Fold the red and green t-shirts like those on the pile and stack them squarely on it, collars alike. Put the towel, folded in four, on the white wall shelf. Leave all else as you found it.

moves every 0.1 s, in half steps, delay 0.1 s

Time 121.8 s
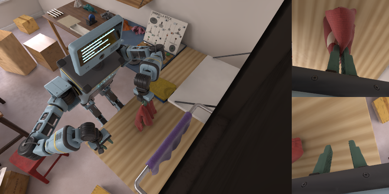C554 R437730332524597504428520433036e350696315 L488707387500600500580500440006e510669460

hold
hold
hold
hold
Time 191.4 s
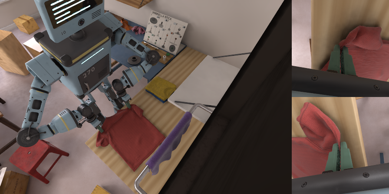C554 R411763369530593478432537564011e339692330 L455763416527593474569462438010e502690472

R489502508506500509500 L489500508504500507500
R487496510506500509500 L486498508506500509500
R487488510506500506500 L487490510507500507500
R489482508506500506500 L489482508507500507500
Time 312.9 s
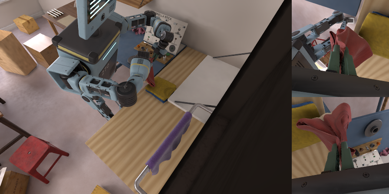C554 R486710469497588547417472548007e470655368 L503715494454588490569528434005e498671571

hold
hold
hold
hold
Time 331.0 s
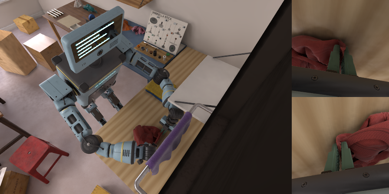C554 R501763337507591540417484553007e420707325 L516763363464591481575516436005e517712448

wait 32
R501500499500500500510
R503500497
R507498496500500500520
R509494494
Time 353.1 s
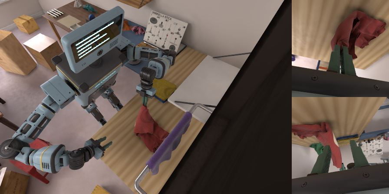C554 R435729339549558566420501559040e332690312 L488713391487594469585494447004e530688471

R501502499 L501496501497504500500
hold
R500500500 L500500500500500500500
hold
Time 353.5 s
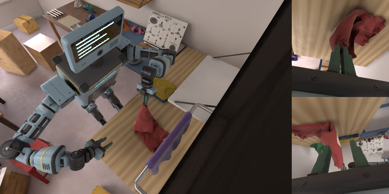C554 R436730338549557566420500560040e333691312 L488712391487594468583493445004e530688473

hold
hold
hold
hold
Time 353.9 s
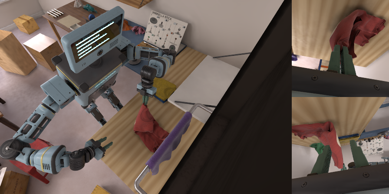C554 R436730339549557566420500560040e333691312 L488712391487594468583493445004e530688473

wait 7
R500488500e499494501 L500488500e497500497
R500470500499500499500e497490506 L500470500e493492496
R500456500e497484508 L500454500499500499500e490478496
R500452500e499482507 L500452500e489472497
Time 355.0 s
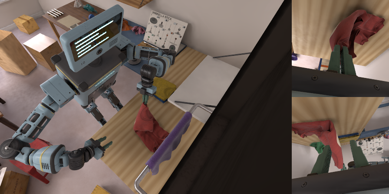C554 R436726339549557566420500560040e332690312 L488709391487594467583493445004e530687472

R500456500e500486508 L500456500e487472498
R500470500e501492510 L500470500e486476503
R500490500501500501500e503508509 L500490500501502501500e489494503
R500504500e503516506 L500504500e494508500
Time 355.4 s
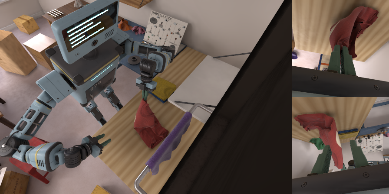C554 R436717339549557566420501560040e332686314 L488699391488594467584492446004e527681472

Re501512501 L500506500
R500496500
hold
hold
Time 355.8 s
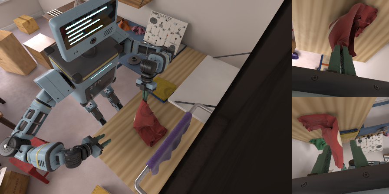C554 R436718338549557566420500560040e333689315 L488700391487594468583493445004e526683472

hold
hold
hold
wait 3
R503502500 L501498499500506497500
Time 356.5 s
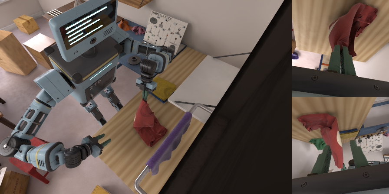C554 R436717339549557566420500560040e333688315 L488700391487594468583493445004e526682472

R504504499501500499500 L501498499497514494500
R506506497 L501500496496518493500
R506506497504500499500 L503500497497520491500
R506504497 L503500497499520493500
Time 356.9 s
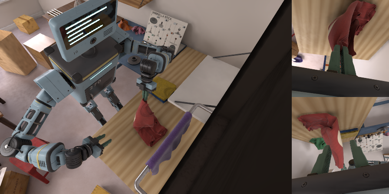C554 R437718338549556567420500560040e333690315 L489700391487594467577489437004e526682471

R504504499501502499500 L500498497499518493500
R504504499 L500498497496518493500
R504506499501500499500 L501498499496518493500
R506506497503500497500 L503500497499518493500
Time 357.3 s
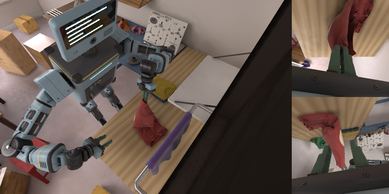C554 R438719338550555567420500560040e334691315 L489699390488594467567483427004e526682471

R506506497503500497500 L503500497499518493500
R504504496 L501500496497518491500
R504504499501500499500 L501498496496518493500
R504504499501500499500 L501498496496518493500
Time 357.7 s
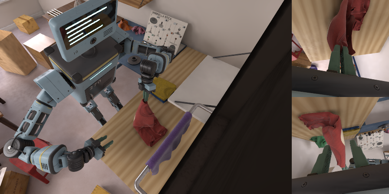C554 R439720337551553568420500560040e335692315 L489700390489594467555479419004e526681470

R506506497501500499500 L503498497499518493500
R506506497503500497500 L503500497499518493500
R506506497 L503500497496518493500
R506504497501500499500 L501500499496518493500
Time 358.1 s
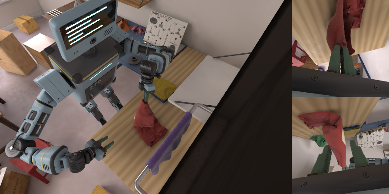C554 R440722337552550569420500560040e336694315 L490699389489594467543475413004e526681470

R504504499501500499500 L501498499497518491500
R504506499503500500500 L501498496499518493500
R506506497503500500500 L501498496499518493500
R506504497503500497500 L500500497499518493500
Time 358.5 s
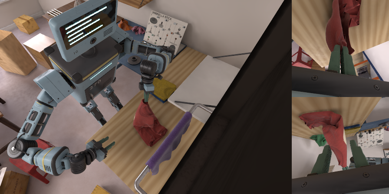C554 R441723336552549570420499560040e337695315 L490699388490594467530471409004e526681470

R506504497 L501500499496520493500
R506504497501500499500 L503500497496520493500
R506506497501500499500 L503500497499518493500
R506506497503500497500 L501500496499518493500
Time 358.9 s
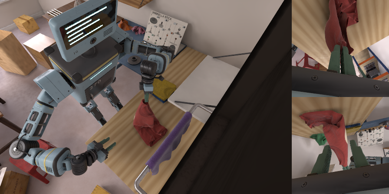C554 R442724336553547570420500560040e338697315 L491699388490594466515468407004e526681470

R504506499 L500500497496518493500
R504504499501500499500 L500498497496518493500
R504504499501500499500 L501498499499518493500
R506504497 L503500497499518493500
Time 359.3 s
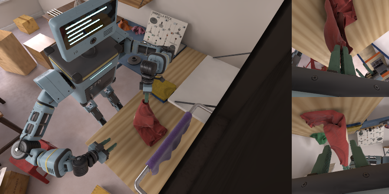C554 R444725335553546571420500560040e339699316 L491699387491593465500465406004e526680470

R506506497501502499500 L501500496496518493500
R506506497503500497500 L501500496496518493500
R504504499503500497500 L501498499499518493500
R506504497 L503498497499518493500
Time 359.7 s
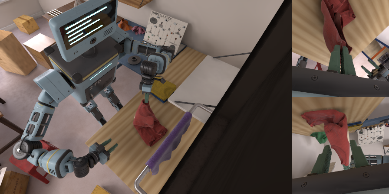C554 R445726335554544572420500560040e340700316 L491699386491593465486464408004e526680469

R506506497501500499500 L503500497497518494500
L501500499499512496500
hold
hold
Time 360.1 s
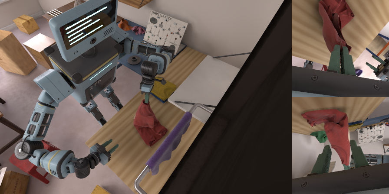C554 R446727334555542572420500560040e341702316 L492699386491593465475464410004e526680469

hold
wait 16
R506500506494494497500 L496502504500494503500
R511500511489486494500 L490502510500486506500
R514500514486482494500 L490502513500484508500
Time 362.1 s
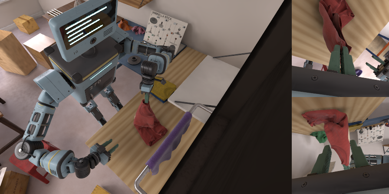C554 R446727335554543572419502559040e342702316 L491699386491593465477464410004e526680469

R514500514486484494500 L490502513501486510500
R514500514487484493500 L490502513503486509500
R514500514487482493500 L489502511501484507500
R515500513486482494500 L489502511501484507500
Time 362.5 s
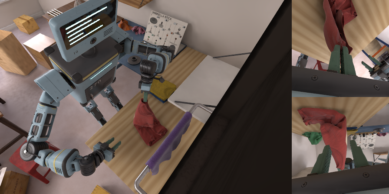C554 R449727338547548574413512547040e348704315 L489700389489593465490463407004e527681471

R515502513485484493500 L490504513503484509500
R515502516486484491500 L490504513501484510500
R515500516487484493500 L489504511500484508500
R517500514486484494500 L489502511501484507500
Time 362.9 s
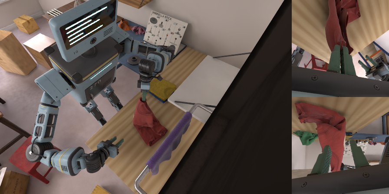C554 R452727341540554574408521534040e355705315 L487700391488593464504464407004e527682473

R517500514486482494500 L490502513503484509500
R515502516487482493500 L490504513501484510500
R517502517487482493500 L490504513501484510500
R518502516489482494500 L489504511503484509500
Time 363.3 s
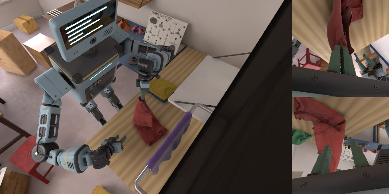C554 R456727344533559573406529519040e362706314 L484701394486592464517466408004e527683475

R518502516490480496500 L489504511503484509500
R518502516493480496500 L489506511503482509500
R518502516493480496500 L490504513504482510500
R518502516492480497500 L490504513504482510500
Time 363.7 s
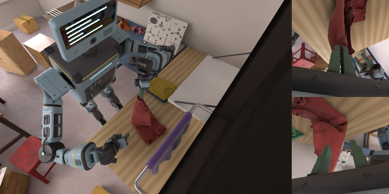C554 R460728348525563573406533503040e370707315 L482702397485592464531469410004e527685476

R520502517490478496500 L490504513501482510500
R520504517492478494500 L489506514501482510500
R520504517493480496500 L489506514503484509500
R520506517492480497500 L489506511503484509500
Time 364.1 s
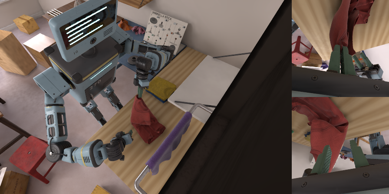C554 R464728352516567572408537486040e380707316 L480703400483592463545474415004e527686479

R521504516492480494500 L489506511504482510500
R522504517492480494500 L490506513504482510500
R520504517493480496500 L490506513503484509500
R511502511496488499500 L494504508500490506500
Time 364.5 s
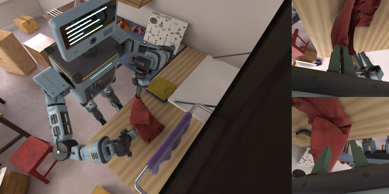C554 R468730355507571570413538470040e389706317 L477705402482591464557480420004e527687480

hold
hold
hold
hold
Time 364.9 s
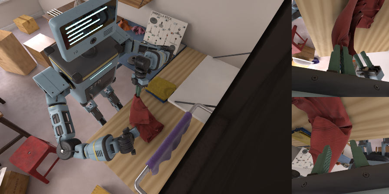C554 R470730357504573568415538464040e392706318 L477705403481591463561481423004e526688481

hold
hold
hold
hold
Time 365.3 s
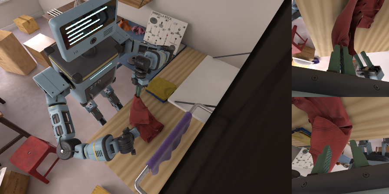C554 R470730357504573569415538465040e392706318 L477705403481591463561481423004e526688481

R504502504493496496500 L494510506504496504500
R508502509487492493500 L490520510510494507500
R508502511485492493500 L489526514510494507500
R507502513485492493500 L489526514508494509500
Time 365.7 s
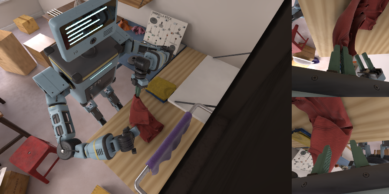C554 R471730358504576565417539460040e393705318 L476707404480592465563485424004e526689481

R507502513485492493500 L487528513510494510500
R508502514485492493500 L487530513510494510500
R508502514485492493500 L487532513508494509500
R507504516486492491500 L486532514508494509500
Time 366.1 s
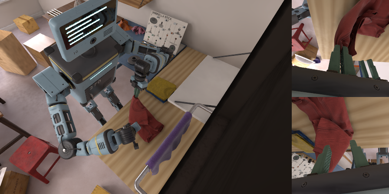C554 R472731360505583556422538451040e395704319 L473713407475592471567495426004e525693483

R507504516487492493500 L486534514510494507500
R507502516486490494500 L484536513508494506500e496512507
R507502516484488496500 L484538513508494506500
R507504518486488497500 L484538513507494504500
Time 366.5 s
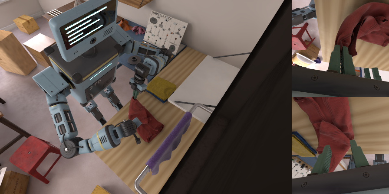C554 R474731364506588547427536442040e398703319 L470721410471593476570503429004e524696485

R505506520487488496500 L483540514506494503500
R504506521487488496500 L480542514506494503500
R504504524486488497500 L479544515506492503500
R503506525486488497500 L481546515506492503500
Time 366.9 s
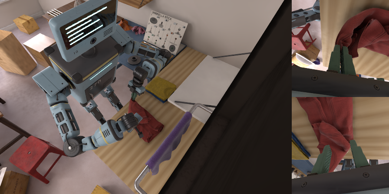C554 R475732368505592539434532432040e402702321 L466730413470593479573508432004e522701487

R503506525487488496500 L481550515506494503500
R504506524487490496500 L481546515506494503500
R503502514492494497500 L487528510
hold
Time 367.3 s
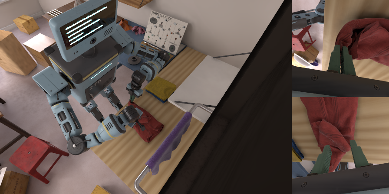C554 R475734374505595529441527424040e406701323 L462740416469593481576513436004e520707489

hold
hold
hold
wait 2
R500486500e500478497 L501488499e494496500
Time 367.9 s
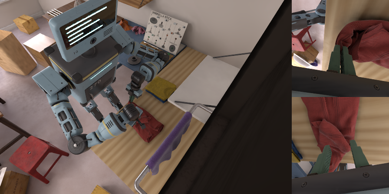C554 R475734374505596528442526423040e407701323 L461741416469593481576513437004e519708490

R501466499499500499500e496448499 L503468497499500499500e484486504
R503448497e493428501 L501454499e479472507
R500452500e490430507 L500454500e476466510
R499470501e489440511 L499468501e476466512
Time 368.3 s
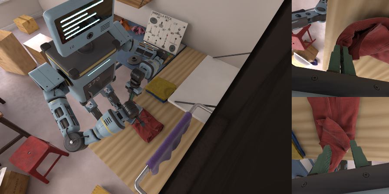C554 R476725374506596527442526422040e406691323 L461733416470593480576511437004e517704490

R499488501501500501500e490460510 L497484503501500501500e479480512
R497506503503500503500 L497502503503500503500e484502507
hold
hold
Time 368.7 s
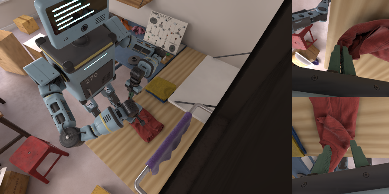C554 R475724374504596529442526423040e404683325 L461731416468593482576514437004e512700493

R501494499
hold
hold
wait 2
R507510513497506503497 L500504503500498500500
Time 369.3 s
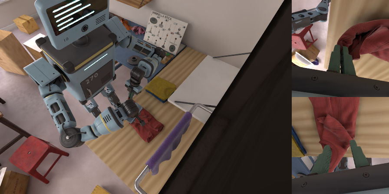C554 R475723374505596529442526423040e404683325 L461731416469593482576513437004e512701493

R511520526494512508497 L499508507497498500500
R514526531493516510500 L498512510
R514526531494516508500 L498512510497498500500
R514530531496516510500 L496510507496498499500
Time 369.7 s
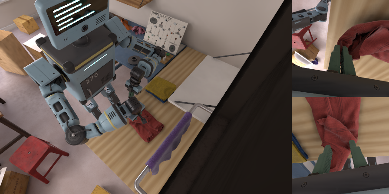C554 R478728380502597525434520428037e409684328 L461733418469593480577512437004e512701495

R514532531496516510500 L496510507
R512532530494514508500 L497512508497500500500
R512532530494514508500 L496512510497500500500
R512534533494514508500 L494510508496498499500
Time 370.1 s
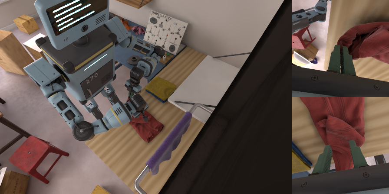C554 R481735386497598521425512435037e415687334 L460735419469592477577510437004e511702498

R511538534494514508500 L493512507496498499500
R512538533493514507500 L493512510496498499500
R512540533491514508500 L491512511496498499500
R512542533493514510500 L490512510494498500500
